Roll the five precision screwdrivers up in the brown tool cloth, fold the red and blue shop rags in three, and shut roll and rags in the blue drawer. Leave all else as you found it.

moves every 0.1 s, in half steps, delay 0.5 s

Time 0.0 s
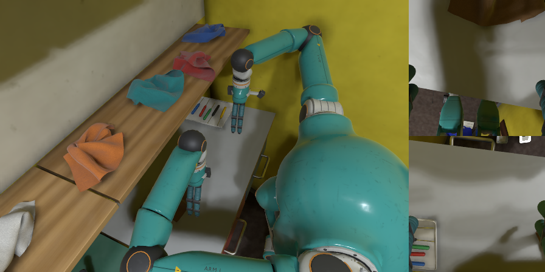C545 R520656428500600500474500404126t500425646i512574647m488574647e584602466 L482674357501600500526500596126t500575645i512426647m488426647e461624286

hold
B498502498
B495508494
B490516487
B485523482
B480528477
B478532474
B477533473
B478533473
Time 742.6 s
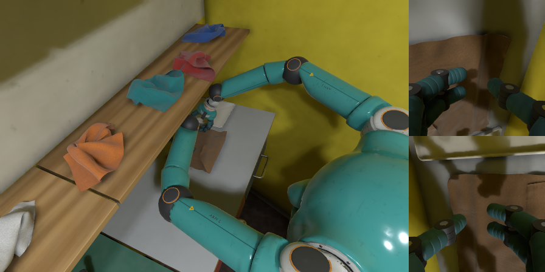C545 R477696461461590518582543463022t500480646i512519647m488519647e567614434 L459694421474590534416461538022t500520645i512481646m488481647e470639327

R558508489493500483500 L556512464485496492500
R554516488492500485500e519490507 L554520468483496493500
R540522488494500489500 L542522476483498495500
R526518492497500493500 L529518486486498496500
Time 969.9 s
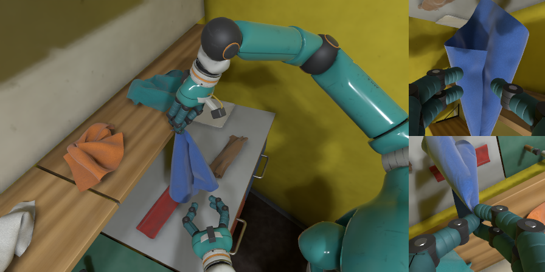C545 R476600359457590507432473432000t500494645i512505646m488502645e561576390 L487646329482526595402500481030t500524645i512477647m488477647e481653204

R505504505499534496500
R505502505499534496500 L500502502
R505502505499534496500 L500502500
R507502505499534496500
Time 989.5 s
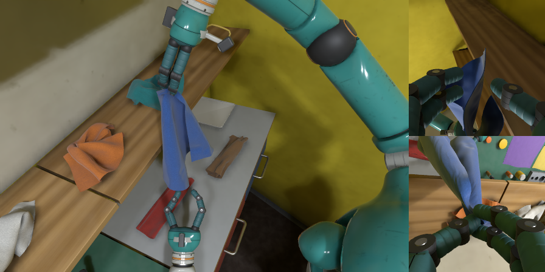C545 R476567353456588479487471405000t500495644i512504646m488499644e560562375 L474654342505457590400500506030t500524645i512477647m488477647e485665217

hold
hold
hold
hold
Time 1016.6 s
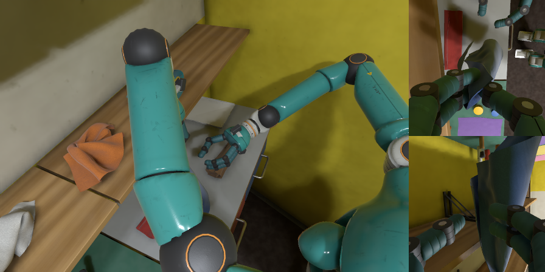C545 R489642366416522451551500414026t500478646i512521647m488521646e606604416 L472602346501599510587504451000t500504646i512496647m488495647e491577276

hold
hold
hold
hold
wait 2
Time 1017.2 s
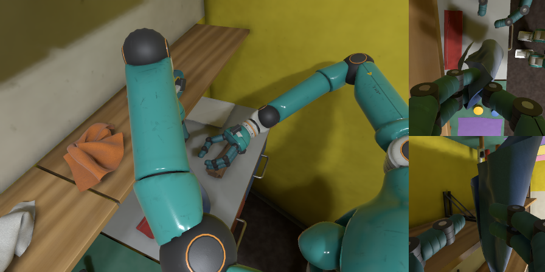C545 R489642366416522451551500414026t500478646i512521647m488521646e606604416 L472602346501599510587504451000t500504646i512496647m488495647e491577276

hold
hold
hold
hold
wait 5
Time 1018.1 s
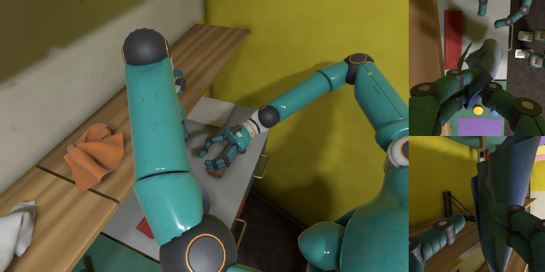C545 R489642366416522451551500414026t500478646i512521647m488521646e606604416 L472602346501599510587504451000t500504646i512496647m488495647e491577276

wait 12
R498502498498498500500t500502500i500498500m500499501 L500500500500504500500
R496502497498496502500t500503499i500497499m500499500 L500500500500508500500
R493504495500492502500t500507498i500494498m500495499 L500500500500512502500
R491506493500490502500t500501500i500499500m500498500 L500500500500514502500
R491504493500490502500t500498501 L500500500500516502500
R491506493498490500500t500497501 L500500500500516502500i500510495
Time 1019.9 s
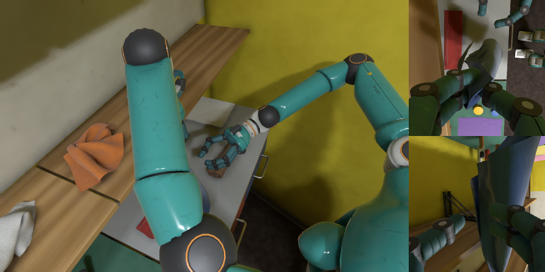C545 R489642366416522451551500414026t500478646i512521647m488521646e606604416 L472602346501599510587504451000t500504646i512496647m488495647e491577276

R491506493498490500500 L500500500502516502500
R491506493500490502500 L500500500502516502500
R491506493500490502500 L500500500500516500500
R491506494500490502500 L500500500500516500500
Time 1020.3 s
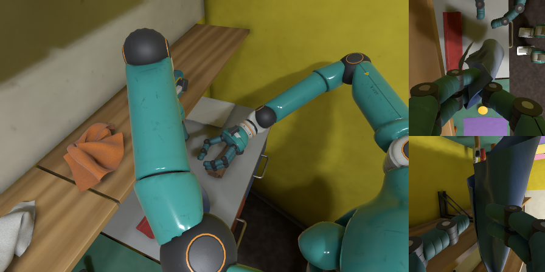C545 R488643365418521446555500416018t500483644i512517646m488518646e603604415 L472602346501599510583505445000t500504646i512496647m488495647e491577276

R493504495500492500500 L500500500500514502500
R494504497500494500500 L500500500500510502500
hold
hold
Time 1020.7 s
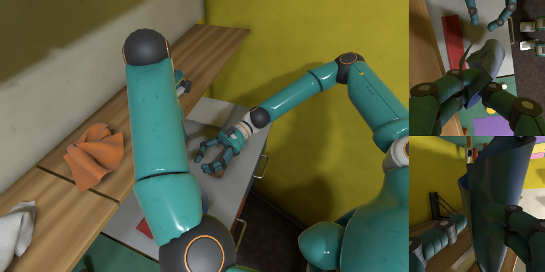C545 R486644363422520440561500421021t500480645i512519647m488519647e598603415 L472602346501599511576506435000t500504646i512496647m488494647e490577276

hold
hold
hold
hold
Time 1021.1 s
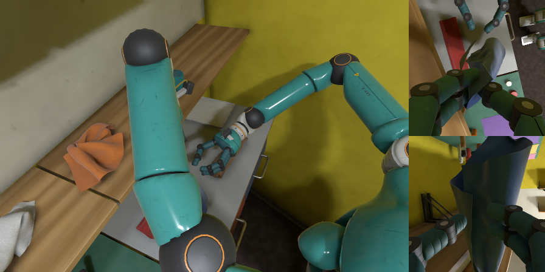C545 R484645362426519435566500425022t500480645i512519647m488519647e594603414 L472602346501599510569507428000t500504646i512496647m488494647e491577276

hold
hold
hold
hold
hold
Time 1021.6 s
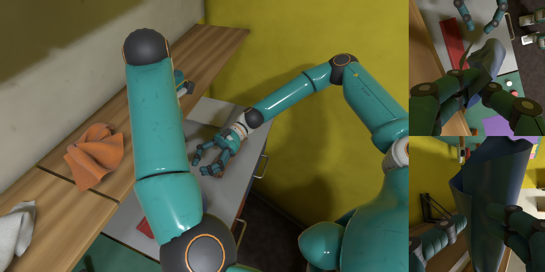C545 R484645362426519435566500425022t500480645i512519647m488519647e594603414 L472602347501599510569507428000t500504646i512496647m488494647e491577276

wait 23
R495500495
R487502492
R481504491
R477504490
R476504488
R476504488
R475504492
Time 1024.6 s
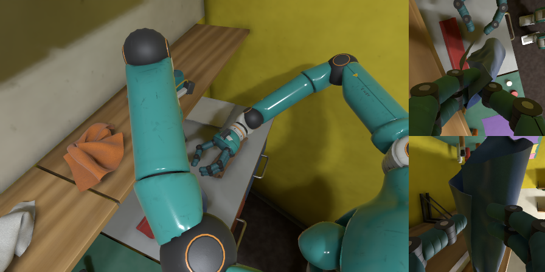C545 R483645361426519435566500425022t500480645i512519647m488519647e594603414 L472602347501599510569507428000t500504646i512496647m488494647e491577276

R472502496
R478500497
R486500498
R494500499
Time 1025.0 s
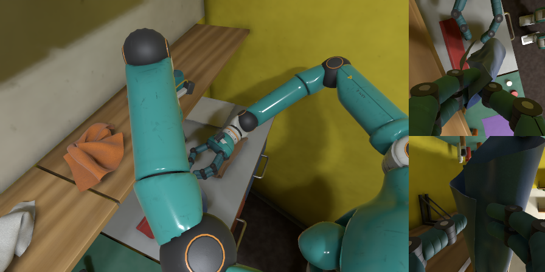C545 R479646359427519435566500425022t500480645i512519647m488519647e589605413 L472602347501599510569507428000t500504646i512496647m488494647e491577276

hold
hold
hold
R498500500t500505500i500495500m500495500
